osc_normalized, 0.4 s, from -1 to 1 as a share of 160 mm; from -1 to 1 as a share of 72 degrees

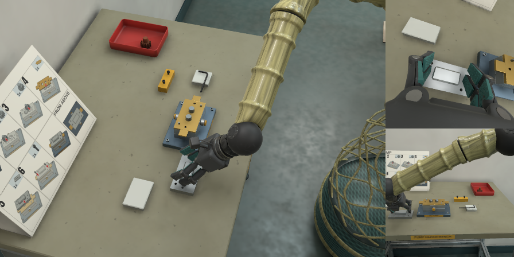R 885 249 44, 62 -23 -75, -35 -94 0, 76. Camera 931 1039 1132, -6 -65 -76, -100 8 0

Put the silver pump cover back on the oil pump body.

[0.002, 0.006, -0.001, 0.000, 0.000, -0.004, 0.46]
